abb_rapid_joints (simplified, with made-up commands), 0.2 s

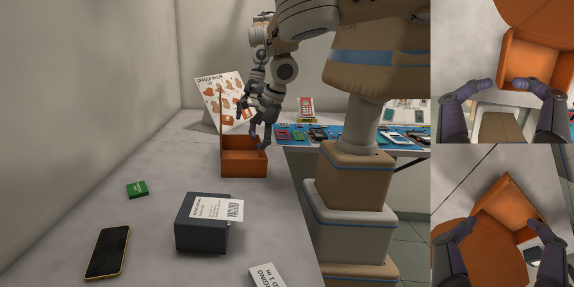R joints 88 23 -104 111 -64 -16 37, 367 -112 146, 17 22 -96, -73 68 2, 87, tips 0 -52 146, 0 51 147. L joints 84 19 -103 114 -69 -27 -71, 355 107 130, 25 -16 -96, 27 -94 23, 29, tips 0 23 130, 0 -23 131. Torso joints 595. Base. Camera 414 800 412, 9 -92 -38, -100 -9 -1
T_ROB_R: MoveAbsJ [87.7,23.4,-103.7,111.1,-63.6,-16.4,37.1], v10, fine, tool0;
T_ROB_R: g_MoveTo 87.0;
T_ROB_R: Set_thumb [0.0,-52.3,146.0];
T_ROB_R: Set_index [0.0,51.3,146.9];
T_ROB_L: MoveAbsJ [83.5,19.1,-103.1,113.8,-69.4,-27.2,-71.4], v10, fine, tool0;
T_ROB_L: g_MoveTo 29.3;
T_ROB_L: Set_thumb [0.0,23.3,130.1];
T_ROB_L: Set_index [0.0,-22.7,131.2];
Set_torso [595.2];
Set_base [0.0,0.0,0.0];

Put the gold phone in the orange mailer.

T_ROB_R: Set_thumb [0.0,-52.7,146.0];
T_ROB_R: Set_index [0.0,51.7,146.8];
T_ROB_L: g_MoveTo 47.9;
T_ROB_L: Set_thumb [0.0,36.3,141.1];
T_ROB_L: Set_index [0.0,-38.7,143.2];
Set_base [0.2,-0.1,0.0];
